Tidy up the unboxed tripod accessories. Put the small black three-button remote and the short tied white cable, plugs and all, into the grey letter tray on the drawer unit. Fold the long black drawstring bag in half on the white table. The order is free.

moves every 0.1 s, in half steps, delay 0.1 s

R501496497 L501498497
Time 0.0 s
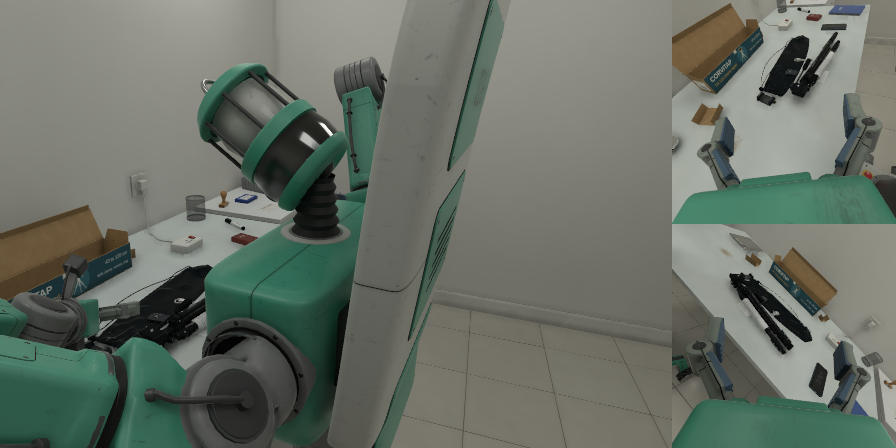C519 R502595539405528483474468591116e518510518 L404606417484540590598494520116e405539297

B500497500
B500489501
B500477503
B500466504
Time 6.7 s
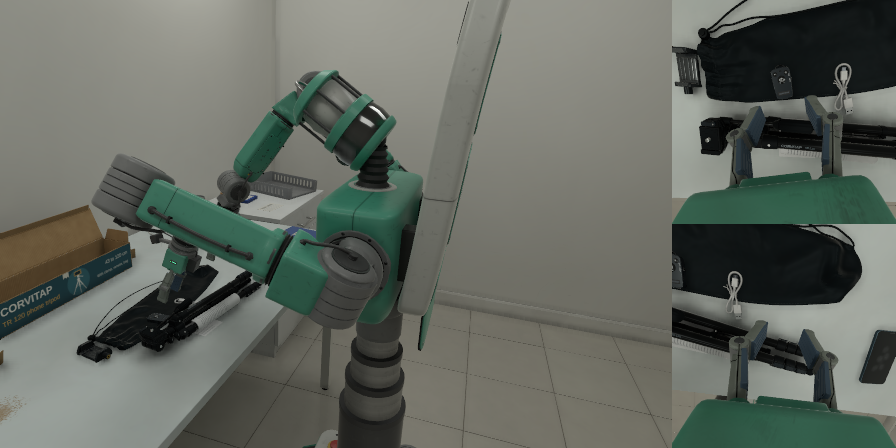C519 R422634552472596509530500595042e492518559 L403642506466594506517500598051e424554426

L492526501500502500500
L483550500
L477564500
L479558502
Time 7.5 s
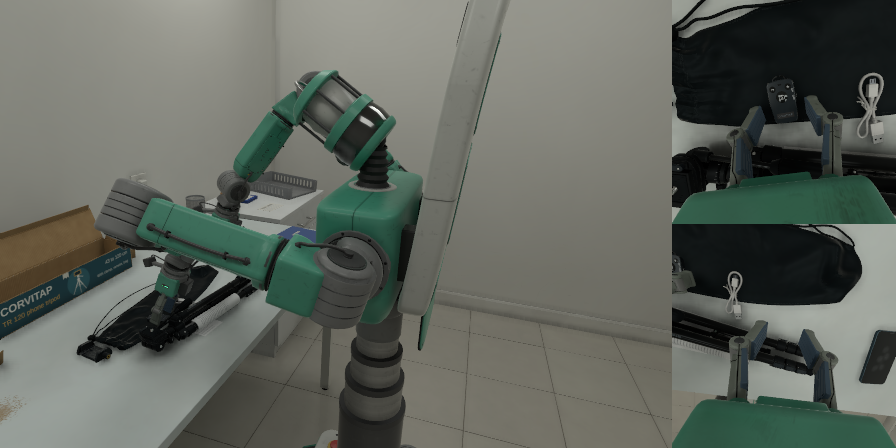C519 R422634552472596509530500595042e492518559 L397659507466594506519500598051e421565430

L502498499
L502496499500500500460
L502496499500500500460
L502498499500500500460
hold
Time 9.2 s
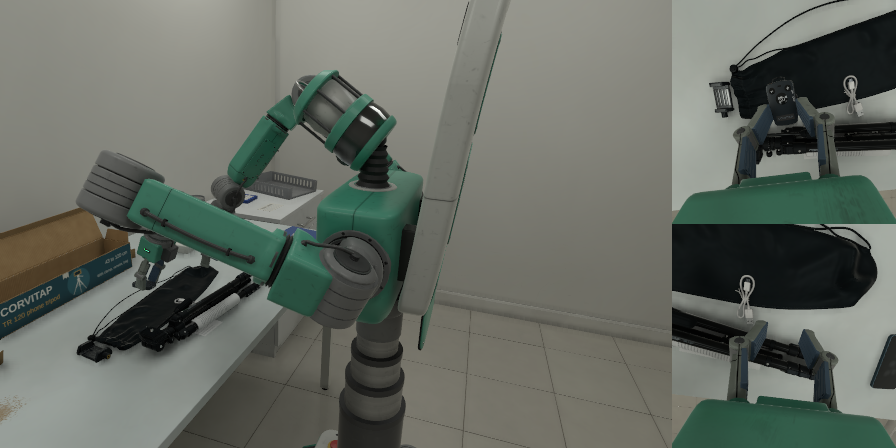C519 R418637544473596509530500595042e489520554 L391630499467593512534500594031e423551416

R471526425e461542476 L456430457501524504500
R479520446e469534482 L466446468501520502500
R487512466e479524491 L481462479501512502500
R497504486e487514501 L495482493499506503500
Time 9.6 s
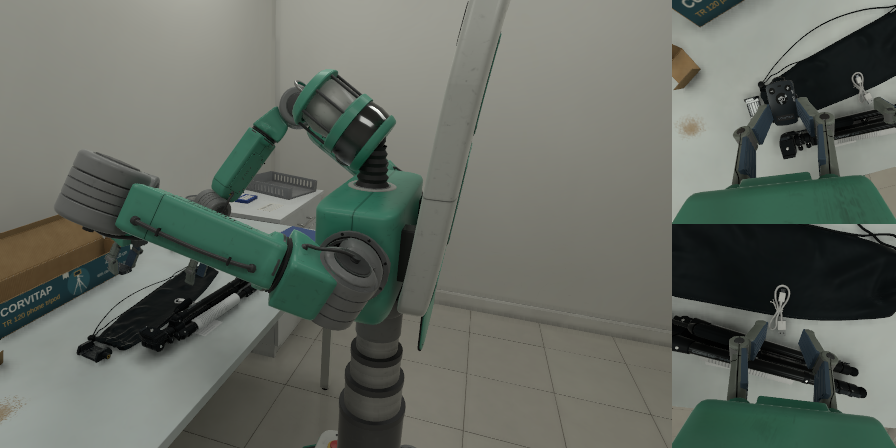C519 R412643530473596509530499595042e482527547 L382617491468593519549499587031e424548402

R501498497e493508505 L501492502
Re496506506
hold
hold
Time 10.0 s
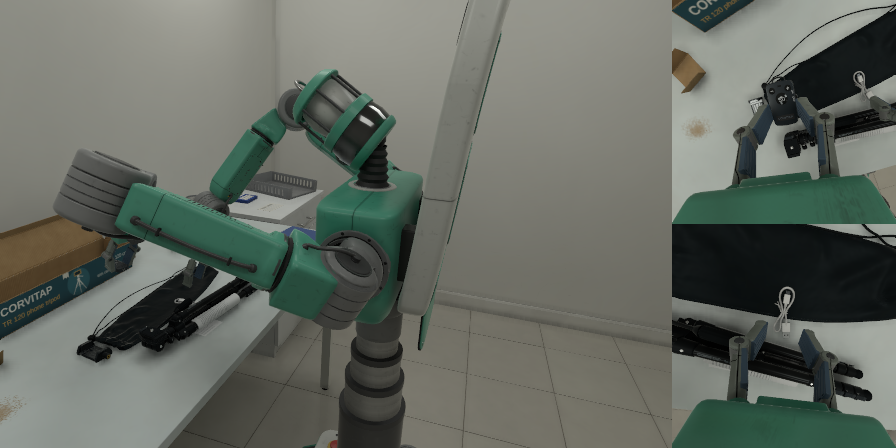C519 R412643529472596509530500595042e481529547 L381616490467593519550500586031e424548401

hold
hold
L503496503
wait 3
R499510503501500502497
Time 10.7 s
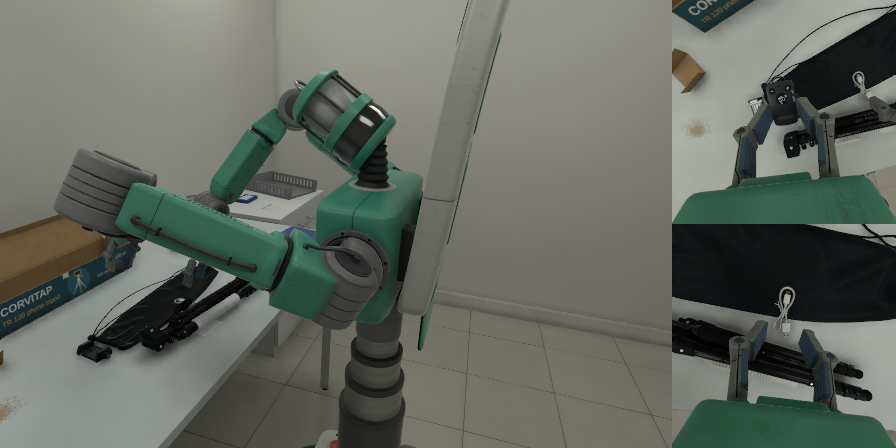C519 R412643529472596509530500595042e481529547 L381616491467593519550500586031e424548401

R495526504501498502495
R488548507 L503498501
R482562509498498501500
R485556506 L503498501
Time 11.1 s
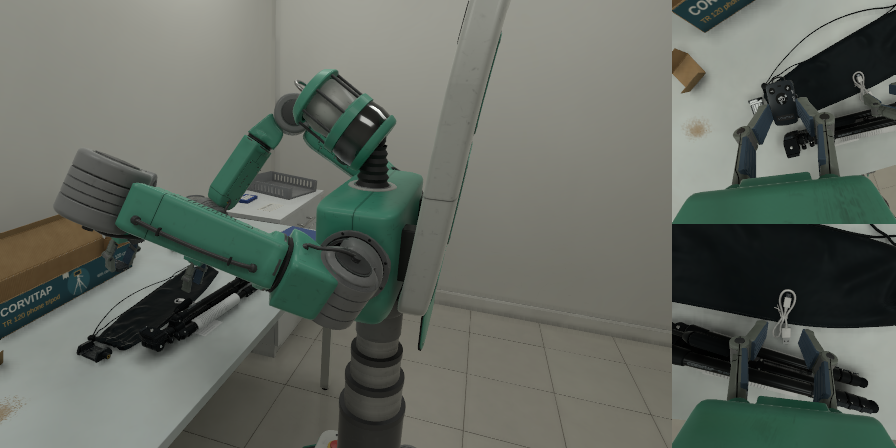C519 R410650530472596509529499596038e477533545 L382616491467593519550500586031e424548401

R491538504
R496520501
R499510503
hold
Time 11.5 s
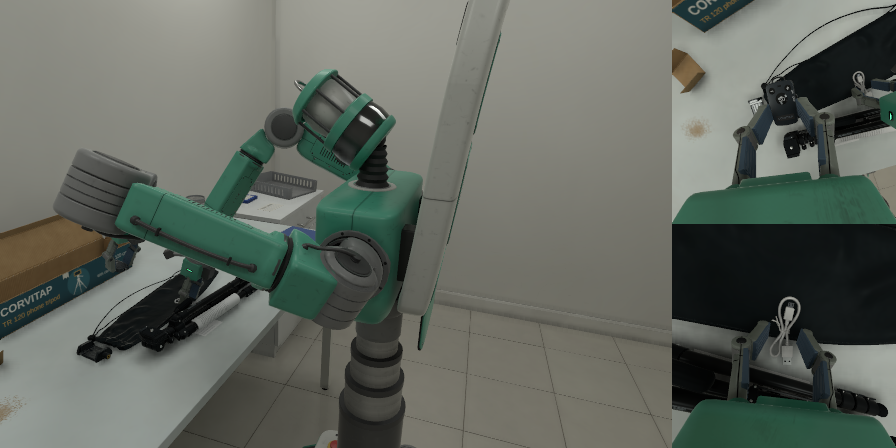C519 R407660530472596508528500596037e473541545 L382616491467593519550500586031e424548401

hold
hold
R503496501500500500490
R503498501500500500463
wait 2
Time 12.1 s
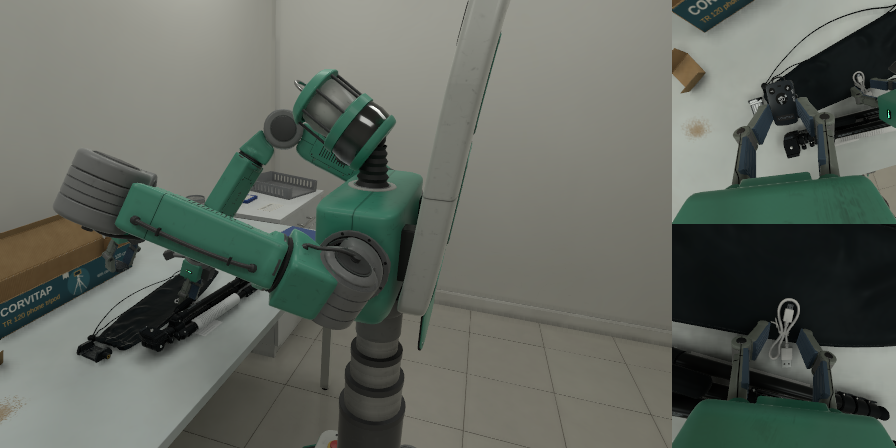C519 R407660531472596508528500596037e472541545 L381616491467593519550500586031e424548401

hold
hold
hold
hold
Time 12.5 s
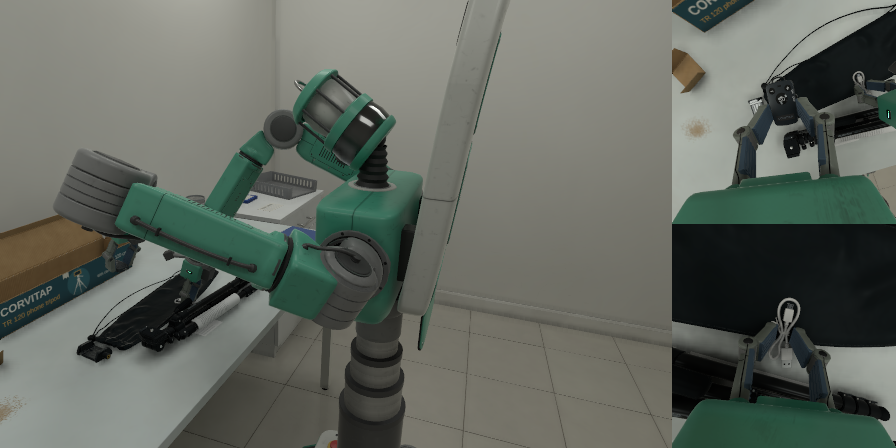C519 R407660531472596508528500596008e472541545 L382616491467593519550500586031e424548401

hold
hold
R503488501
R504474500
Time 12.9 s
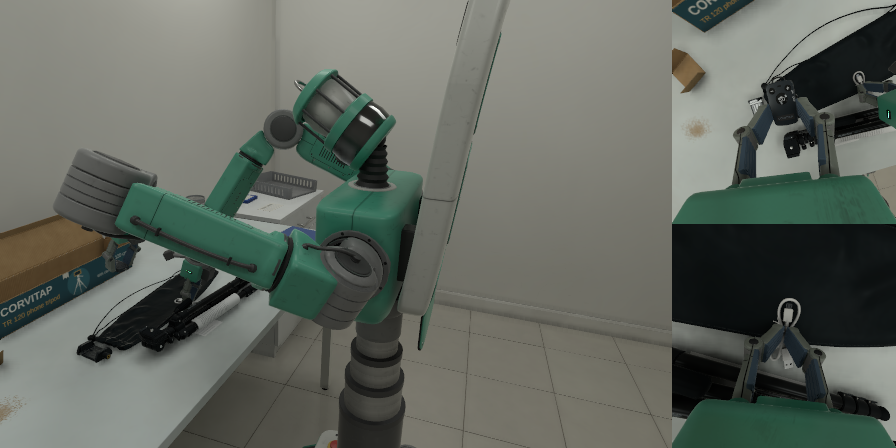C519 R407660531472596508528500596004e472541545 L382616491467593519550500586031e424548401

R505450502
R507424506
R503412518501498502500
R496416540501494504500
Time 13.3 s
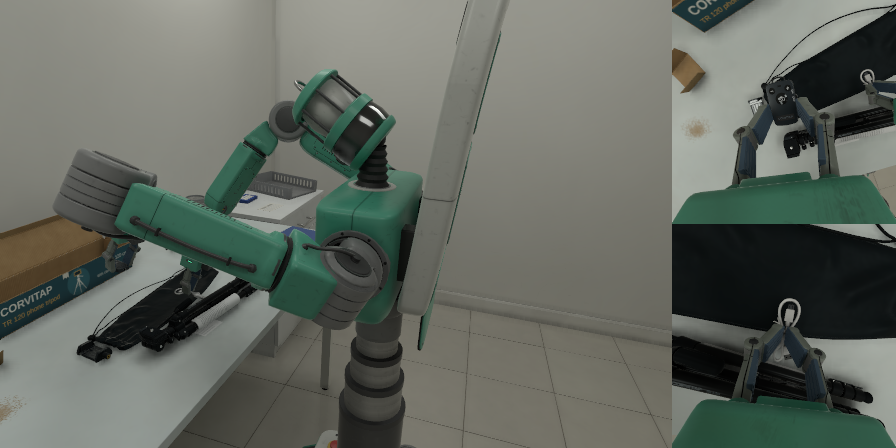C519 R407650531471595508528500596004e476535548 L381616491467593519550500586031e424548401

R488426558500492506500
R484436570500492506500
R486450563500494506500
R489466545502496506500
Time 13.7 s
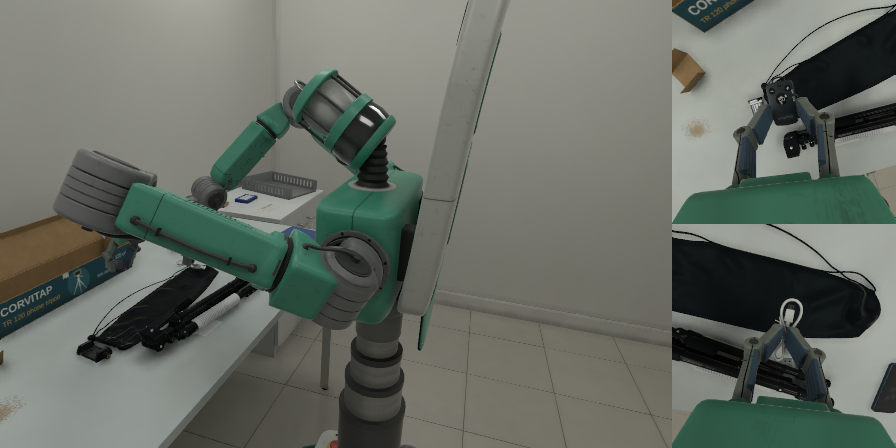C519 R405634542467594507523500597004e484527561 L382616491467593519550500586031e424548401

R494480524
R499490509
hold
hold
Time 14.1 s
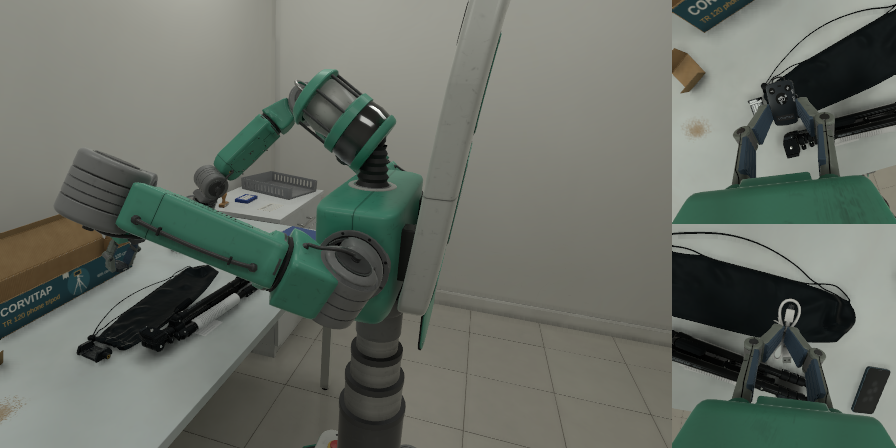C519 R403629549465593508521500598004e486526566 L382616491467593519550500586031e424548401

hold
hold
hold
hold
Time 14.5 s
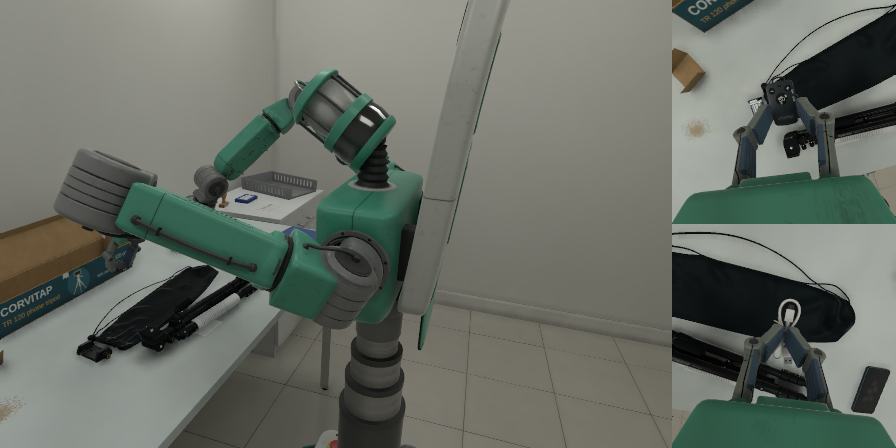C519 R403629549465593508521500598004e486526566 L382616491467593519550500586031e424548401

B500498500
B500495499
B501491499
R504498505498498501500 B501486498
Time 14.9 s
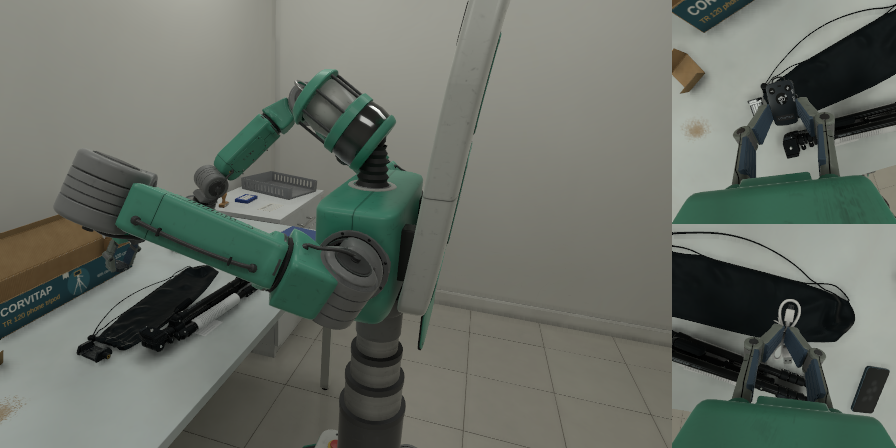C519 R404629550465593508522500598004e487526568 L382616492467593519551500586031e425548403

B501481498
B501476497
B502471496
R503496503 B502467495
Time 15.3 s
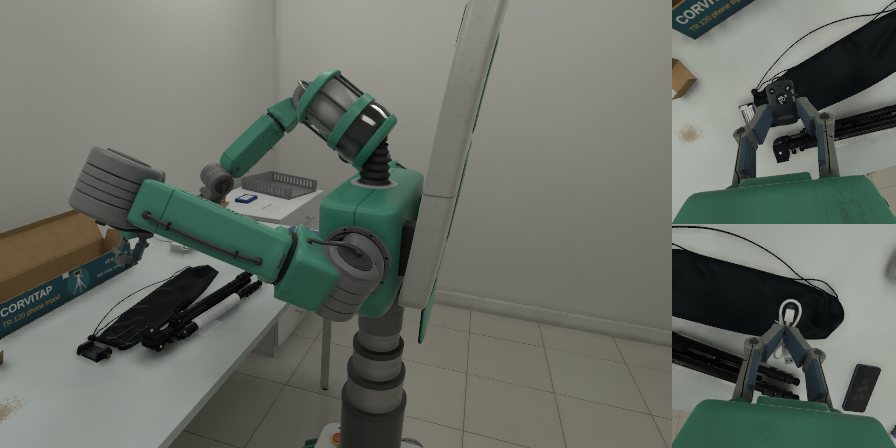C519 R406629558465593507521500598004e490526577 L384616500468593519551500586031e426548411

B503463495
B503459495
B503455494
B503451493
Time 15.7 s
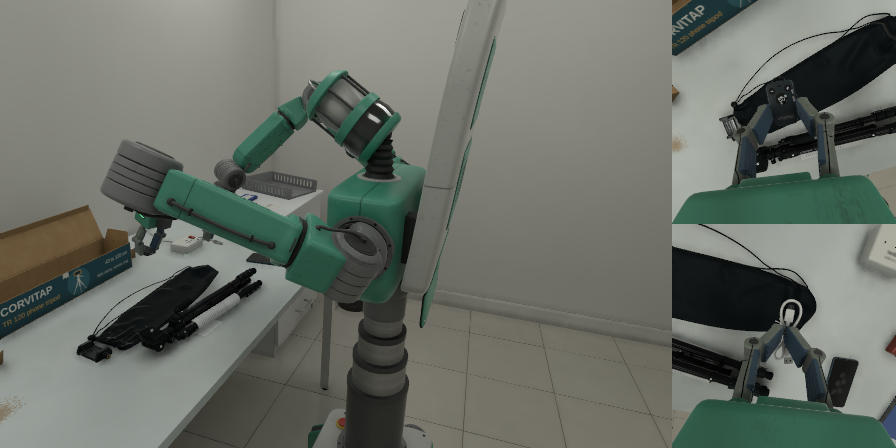C519 R411629576465593508523500597004e495526593 L388616518468593520552500585031e429547429

B503447493
B503444492
B503441492
B504438491
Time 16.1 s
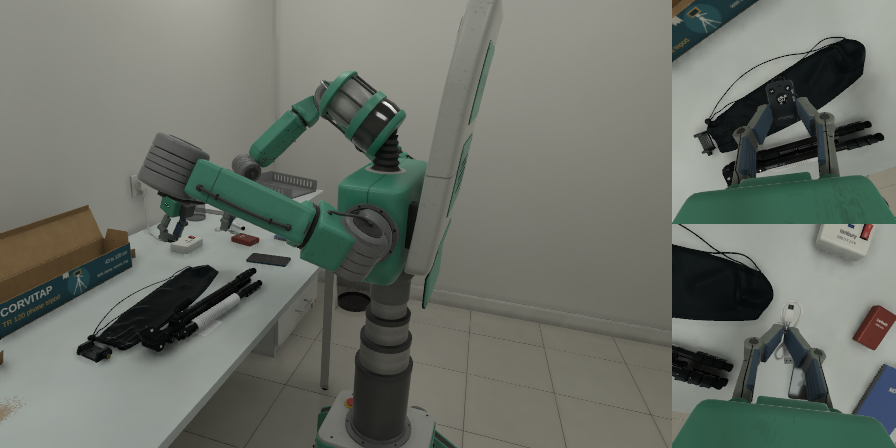C519 R420629601465593509525500597004e504526616 L395616544468593520554500584031e434548453

B504435491
B504433491
B504431491
B504429490
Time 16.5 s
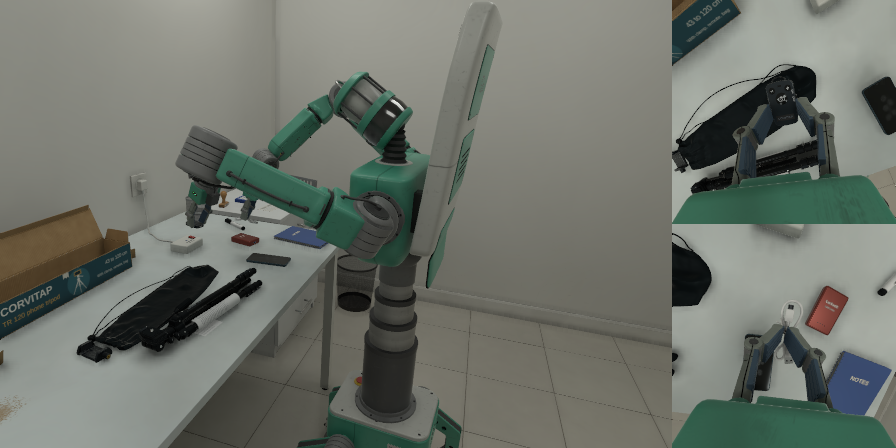C519 R431629632465593510528500596004e515526644 L405616575469593521557500582031e441548484

B504428490
B505428490
B505427490
B504426490
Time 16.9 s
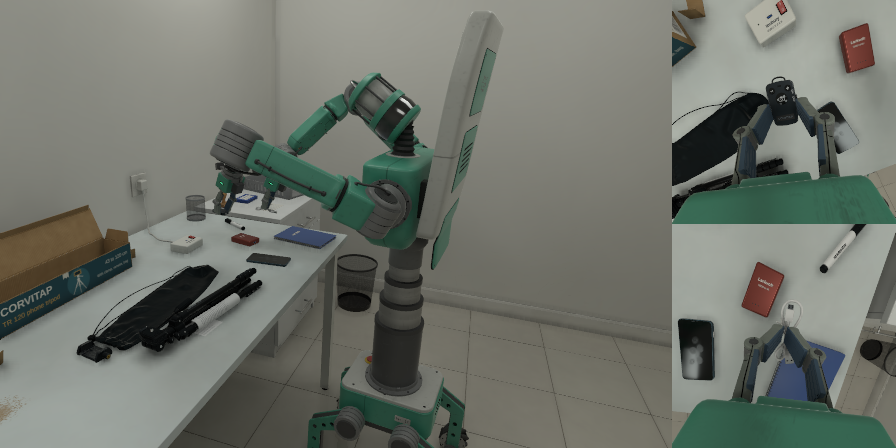C519 R444629666465593511530501595004e529526675 L416616610469593522559500581031e450548517

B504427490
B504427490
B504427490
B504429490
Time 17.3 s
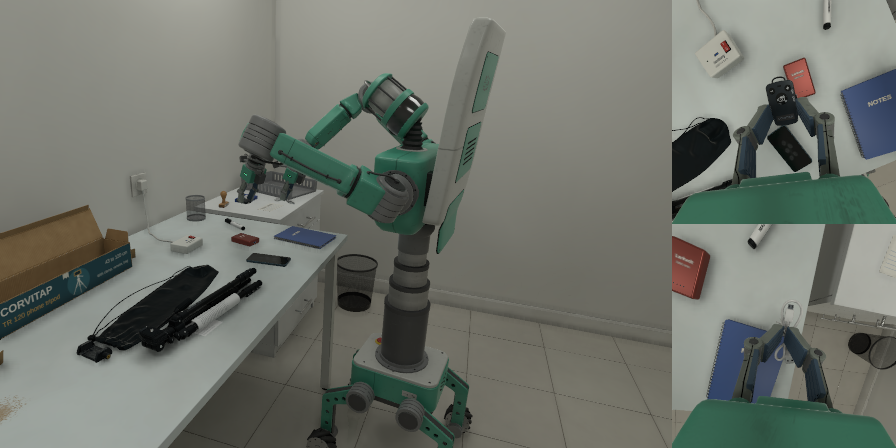C519 R460629704466593512534500594004e547526715 L431616649470593523562500579031e462548559

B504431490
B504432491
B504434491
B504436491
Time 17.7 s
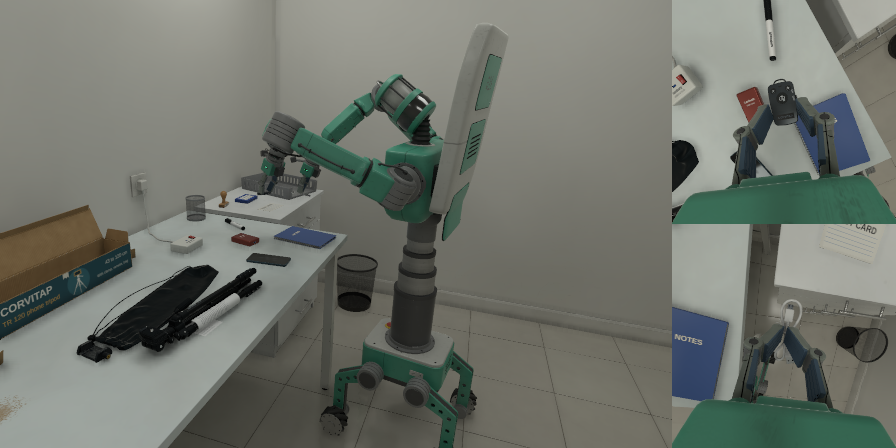C519 R475629736466593513536501593004e562526743 L444616682471593524564500577031e473548590

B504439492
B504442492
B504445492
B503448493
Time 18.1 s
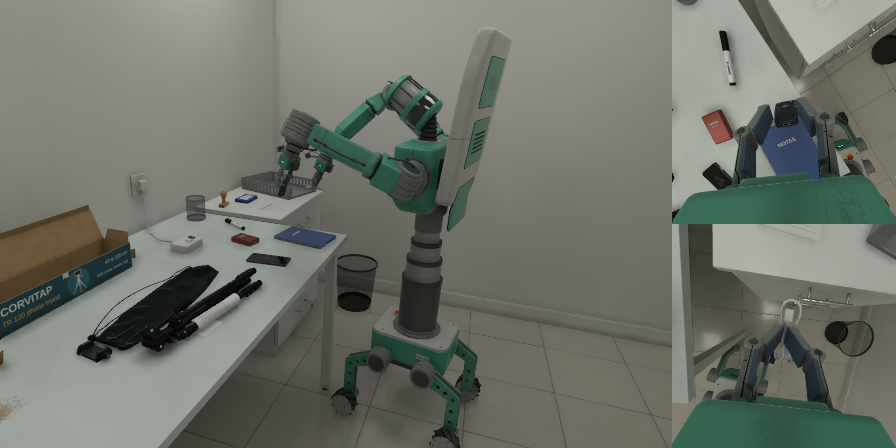C519 R487629760466593513539501592004e572526762 L455616707471593525566500575031e480548611

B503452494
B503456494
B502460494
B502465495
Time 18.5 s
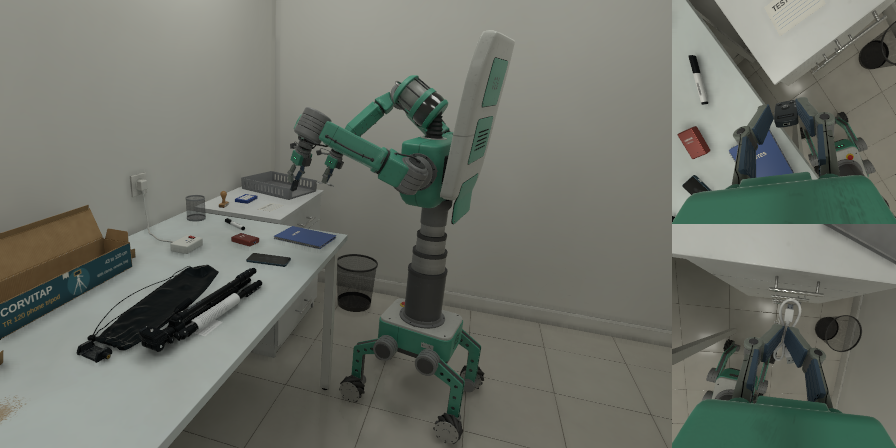C519 R499629782467593514540501591004e584526782 L465616730472593525567501574031e488548633

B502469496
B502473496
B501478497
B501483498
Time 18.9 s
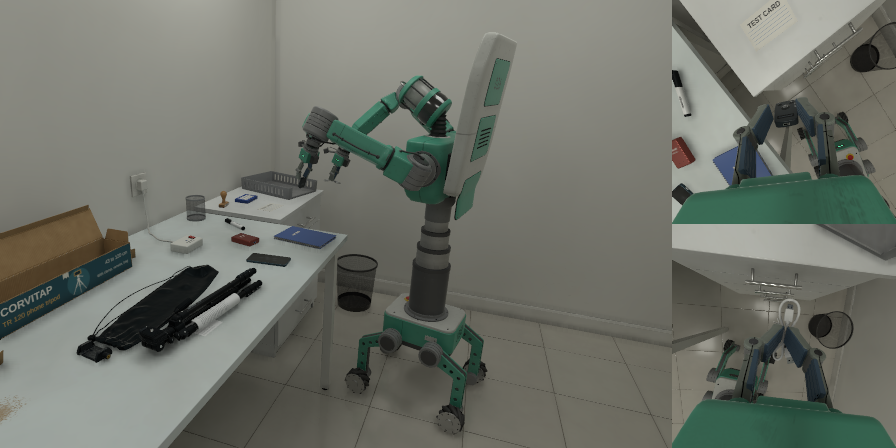C519 R507629797467593514542501591004e591526795 L472616745472593525568500573031e494548647

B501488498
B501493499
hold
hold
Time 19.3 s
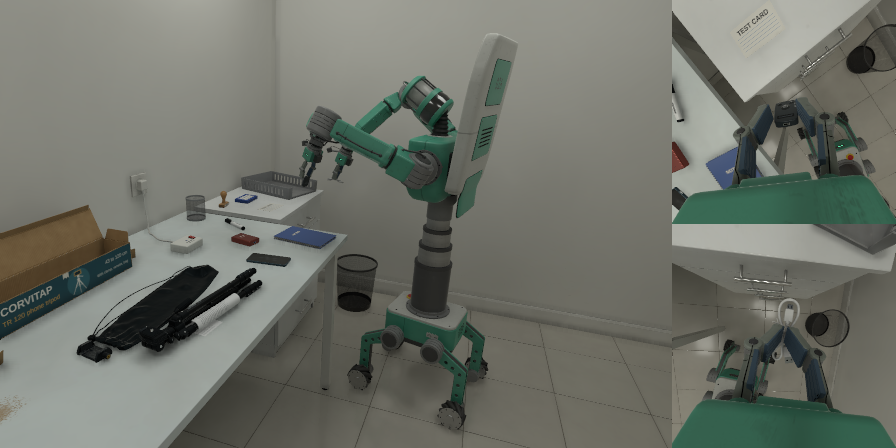C519 R510629803467593515542501591004e594526801 L475616751472593526569500573031e496548653

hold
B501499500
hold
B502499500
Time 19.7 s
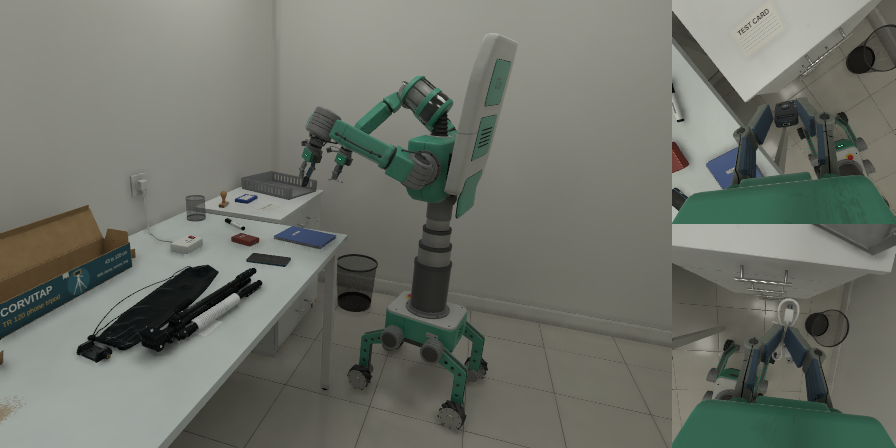C519 R509629802467593515542500591004e594526801 L475616750473593526569500573031e496548653

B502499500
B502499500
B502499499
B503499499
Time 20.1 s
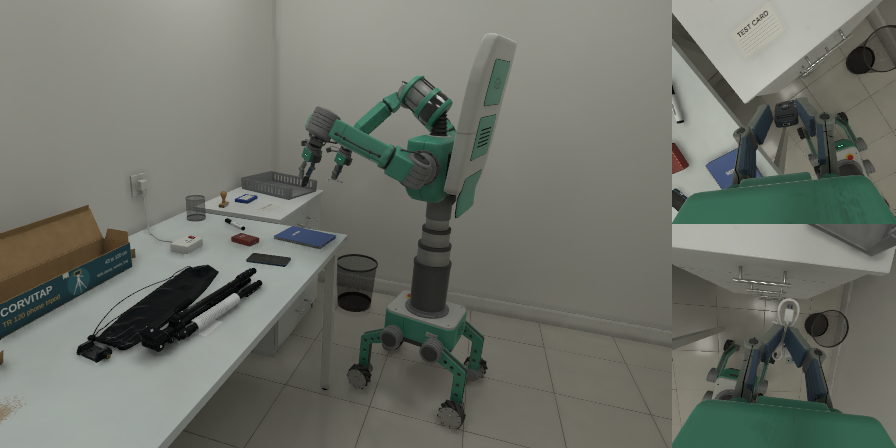C519 R509629803467593515542500591004e594526802 L475616751473593526569500573031e496548654

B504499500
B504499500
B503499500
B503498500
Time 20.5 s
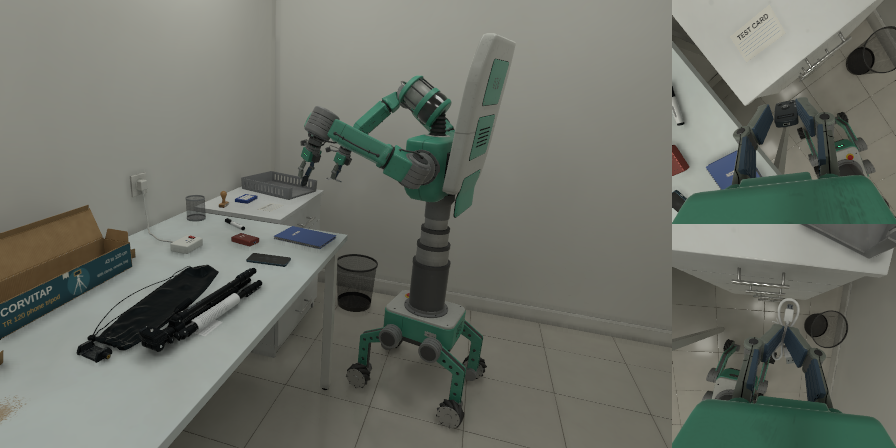C519 R508629804467593515542500591004e593526803 L474616753473593526569500572031e495548656

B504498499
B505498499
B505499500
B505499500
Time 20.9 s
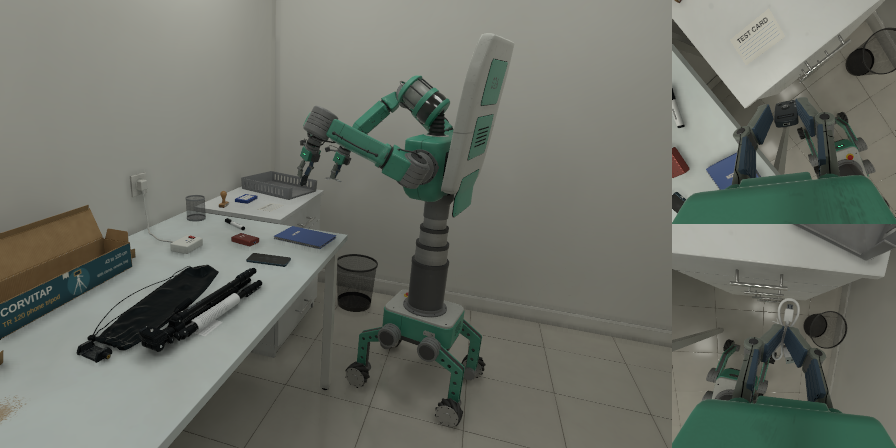C519 R507629806467593515543500590004e592526805 L472616755473593526569500572031e493548658

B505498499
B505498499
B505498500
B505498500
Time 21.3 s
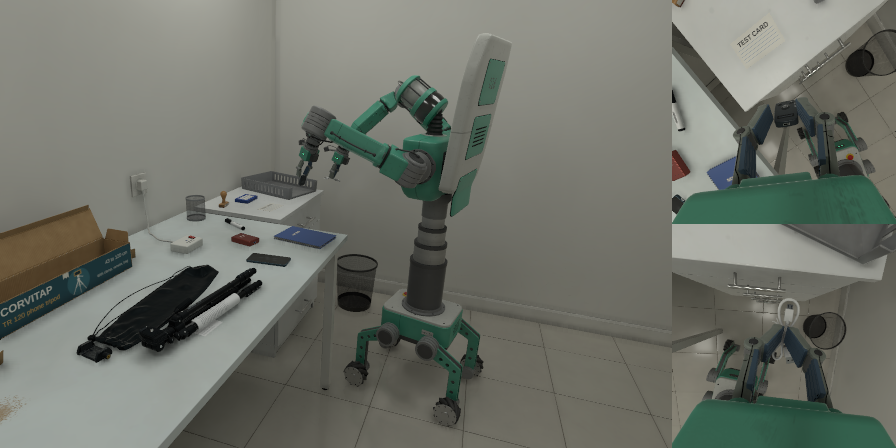C519 R506629808467593515543500590004e591526806 L471616756473593526569500572031e492548659

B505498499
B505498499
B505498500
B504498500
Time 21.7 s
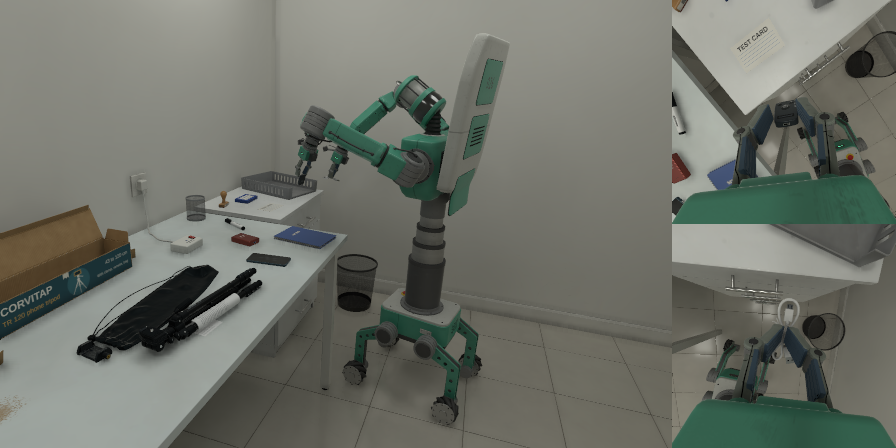C519 R505629810467593515543500590004e590526808 L470616758473593526569500572031e490548662

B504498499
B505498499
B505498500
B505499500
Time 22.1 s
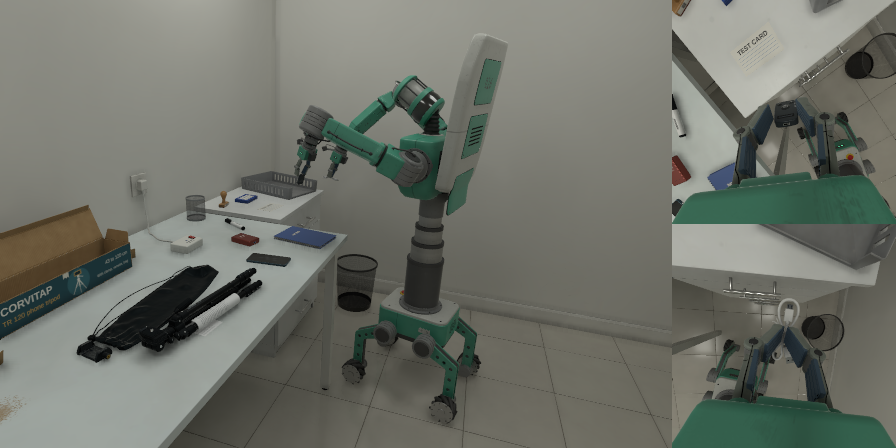C519 R504629812467593515543500590004e589526810 L469616760473593526569500572031e489548664

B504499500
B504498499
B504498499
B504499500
